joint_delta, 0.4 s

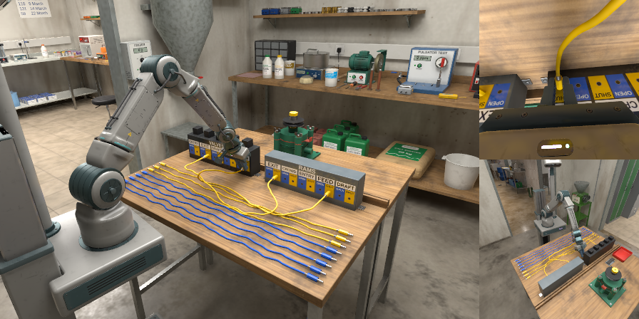R joints -13 41 -8 102 38 10 -36, 681 84 53, 48 8 -87, -15 99 1, 12. Torso joints 493. Base. Camera -186 -860 664, 61 68 -41, 73 -68 -4

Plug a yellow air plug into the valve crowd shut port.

R502491505511500491497510
